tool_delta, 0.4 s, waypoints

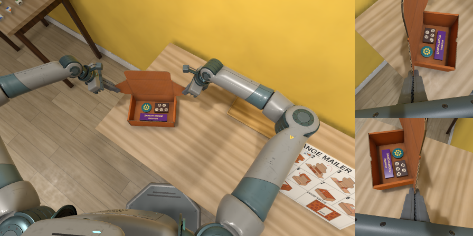R 5 880 490, -39 91 17, 39 0 92, 2. L -340 881 511, 40 91 11, 27 0 -96, 2. Base. Camera 1042, -4 93 37, 100 4 0

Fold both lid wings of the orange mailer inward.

R507467504474500556498 L507533504526499444498 B500501500
